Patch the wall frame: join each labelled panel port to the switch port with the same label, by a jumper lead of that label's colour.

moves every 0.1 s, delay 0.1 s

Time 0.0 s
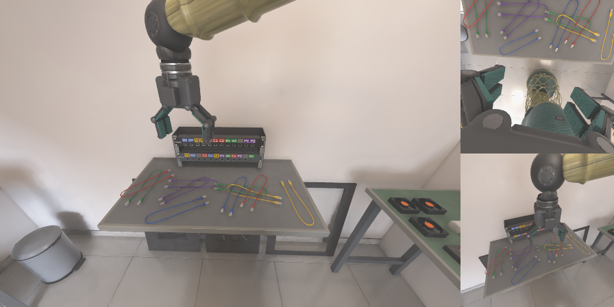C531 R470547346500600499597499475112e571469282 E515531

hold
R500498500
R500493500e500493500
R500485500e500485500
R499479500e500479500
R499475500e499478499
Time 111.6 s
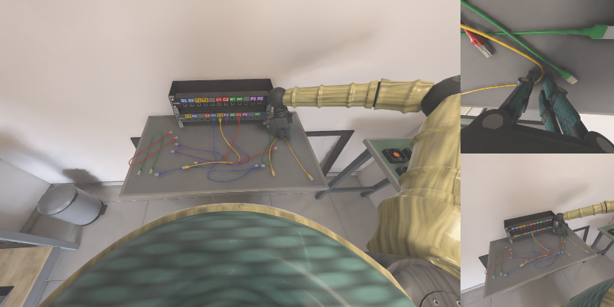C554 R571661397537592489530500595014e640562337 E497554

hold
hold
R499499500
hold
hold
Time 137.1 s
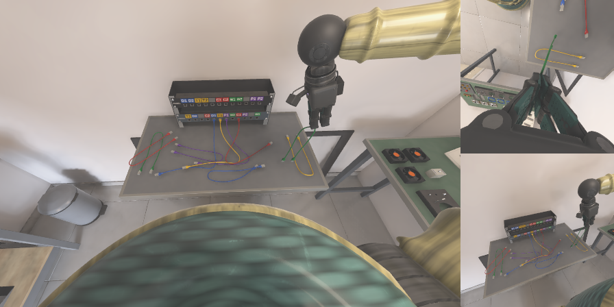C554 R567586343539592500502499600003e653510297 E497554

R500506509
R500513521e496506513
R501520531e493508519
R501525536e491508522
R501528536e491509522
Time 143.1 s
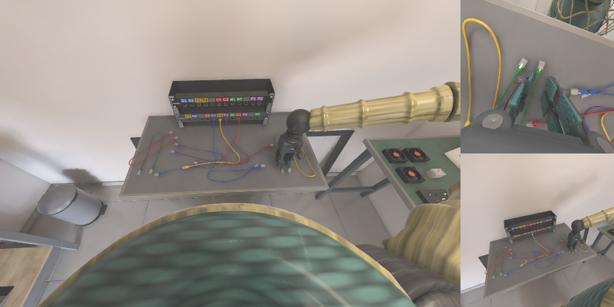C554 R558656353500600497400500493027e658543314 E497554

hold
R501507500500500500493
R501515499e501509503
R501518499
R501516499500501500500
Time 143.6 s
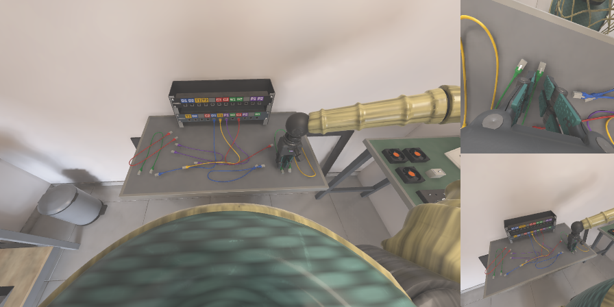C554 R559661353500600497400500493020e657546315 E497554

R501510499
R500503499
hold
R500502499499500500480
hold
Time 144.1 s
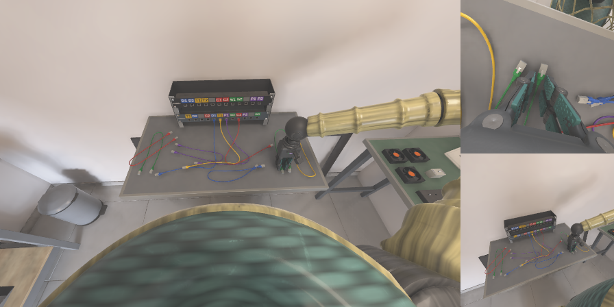C554 R559663353500600497400500494020e657547316 E497554

hold
R499501500
R499501500500500500500
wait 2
R499489499500504500500
R498476500499510500500
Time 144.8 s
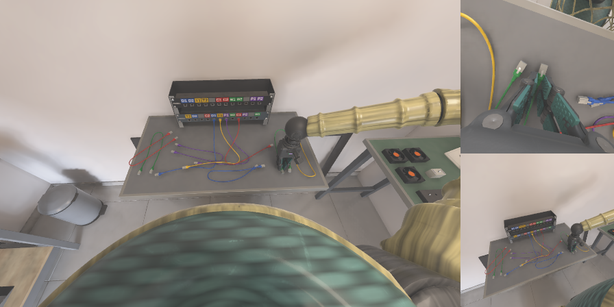C554 R559663352500600497400500495011e657546315 E497554

R489463501499519500500e500486495
R481454505498527500500e495483500
R487448517498531500500e497478496
R499445529497534501500e500479490
R506444534497535502500e502481488
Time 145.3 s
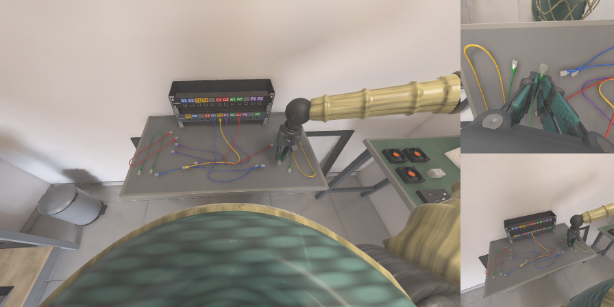C554 R554643356499600495405500532011e657538313 E497554

R508444535498535502500e500481489
R507444536499535501500e498480491
R506444536499535501500e496480493
R506443535499535501500e494479495
R506445535499535502500e493479496
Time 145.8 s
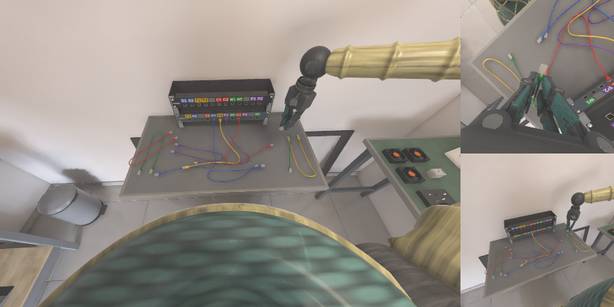C554 R558610377491600495450500587011e656526307 E497554

R504450534499537502500e491479498
R501459532500539502500
R495476527501539502500
R490494521501540502500e489485505
R484516514501540503500e488490509
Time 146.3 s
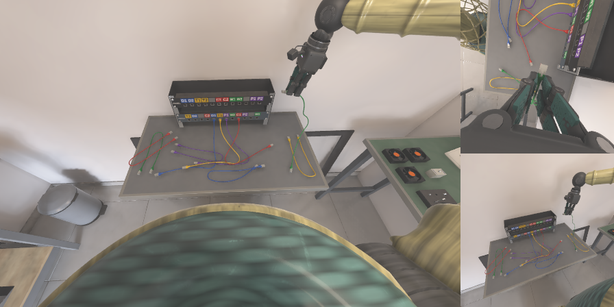C554 R558589393486599503519500598011e650515308 E497554

R479534508501540503500e485491512
R475549502502538502500e481492517
R472556498502536502500e477492522
R472558495502534502500e471491526
R474557494502533501500e466492530
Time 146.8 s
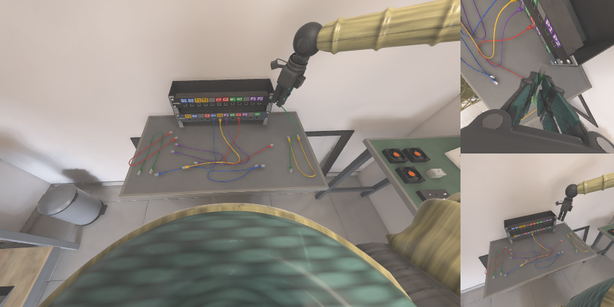C554 R546611396489598514578500562011e638510318 E497554

R475556495502531501500e460493533
R475555496502531501500e455496536
R479550501502529501500e456501535
R485542509502527500500e460506532
R492530515502521500500
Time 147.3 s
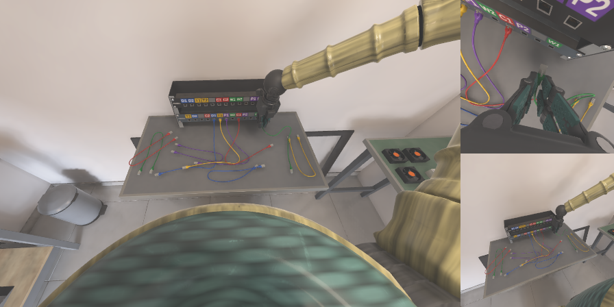C554 R535637395497598521599500515011e620509332 E497554

R497519516501515500500
R499510514501509501500
R499505510501504500500
R500501507
R500500506500501500500
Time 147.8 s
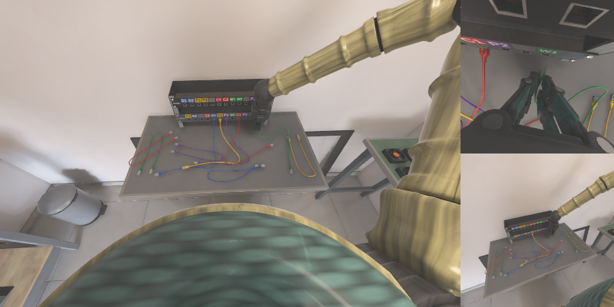C554 R532647403503597524599500489011e608512341 E497554

R500500504
R500500503
hold
hold
hold
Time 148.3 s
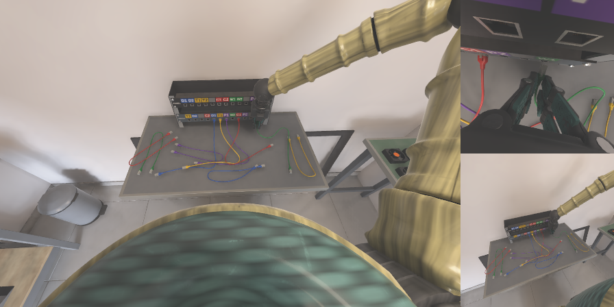C554 R532647404503597523599500489011e608512341 E497554

hold
hold
hold
hold
hold
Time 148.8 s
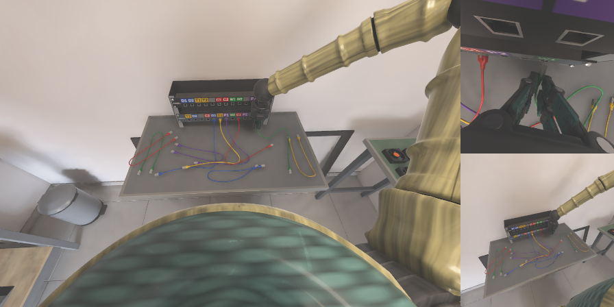C554 R532647404503597523599500489011e608512341 E497554

hold
R500500501
R500501502500501501500
R500501503
R500500503
R499499503
R499500502
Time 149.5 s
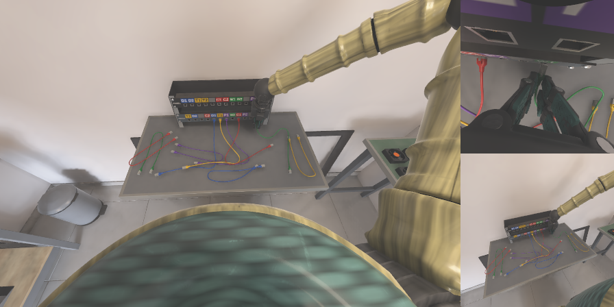C554 R532647406502597523599501488011e608513342 E497554

R499500500
hold
hold
hold
hold
hold
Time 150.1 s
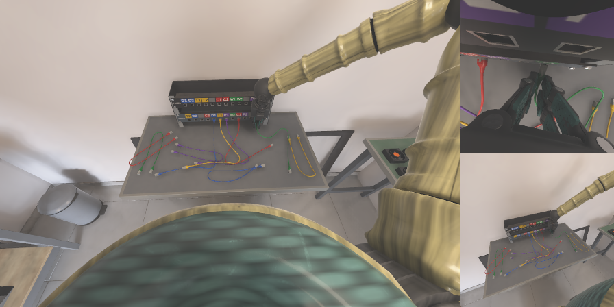C554 R532648406502597523599501488011e608513342 E497554

hold
R499500500
R498501500
R498502499
R498502499
R498501500
hold
R500499502496496500500
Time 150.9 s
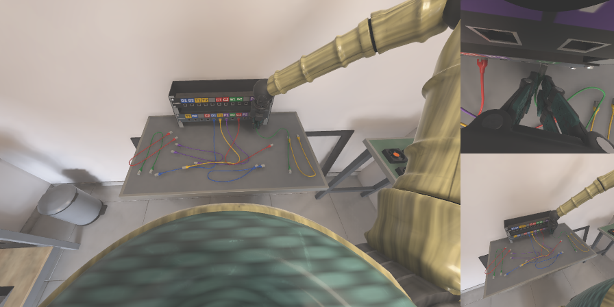C554 R532648406502597524599501487011e607513342 E497554

R502497502493493501500
R503496503492490501500
R504495503492489500500
R502496502494493500500
hold
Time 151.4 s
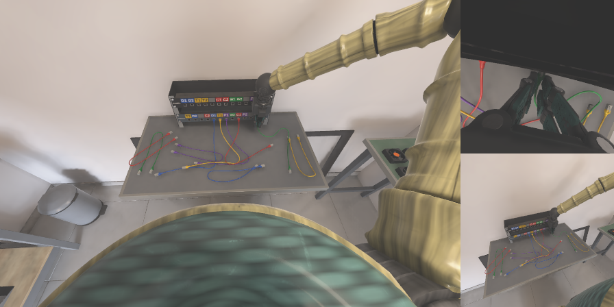C554 R533647407499599511600501502011e612518342 E497554

hold
hold
R500498502503498500500
R501498504506497500500
R501498506507498500500e501496497
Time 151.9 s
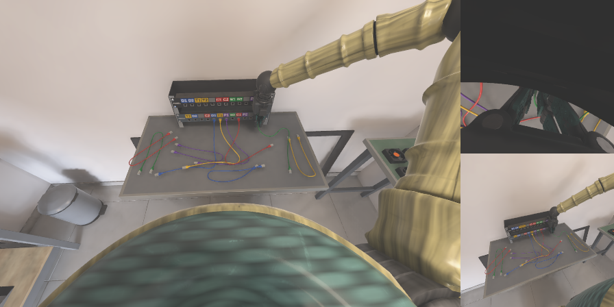C554 R533647407499599511600501503011e613518342 E497554

R500498507507500500500e499496498
R499499508507500500500e498495499
R499499509506500500500
R499499510
R499499510503500500500
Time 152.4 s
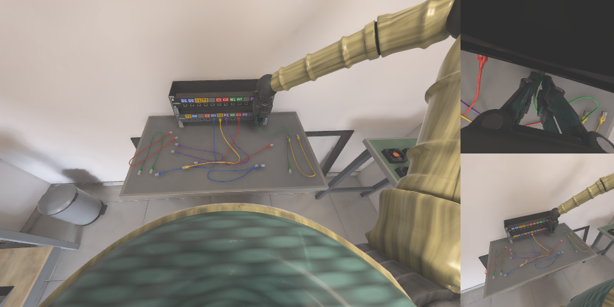C554 R534647409499598520600500505011e612516342 E497554

R500499509
hold
R500499502
R500499498
R500498497
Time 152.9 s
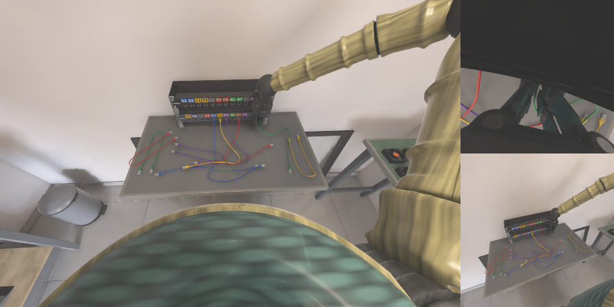C554 R534647409499598521600500505011e612516342 E497554

hold
hold
R500499499
hold
hold
